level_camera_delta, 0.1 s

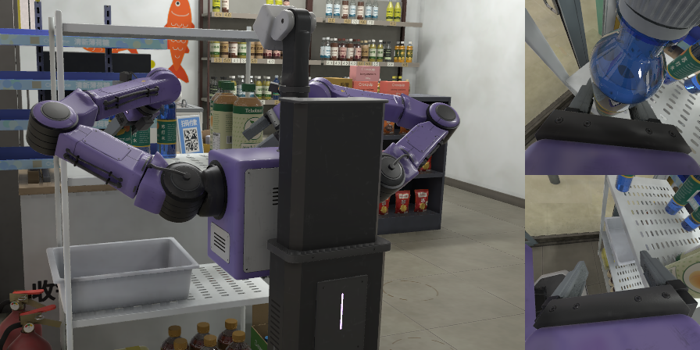R -20 215 1606, -79 62 3, -23 -33 91, 94. L -375 198 1618, -64 62 45, 57 -1 82, 58. Camera 694, 0 18 98, 100 -2 0

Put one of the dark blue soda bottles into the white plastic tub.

R500500500 L510506444498482499488
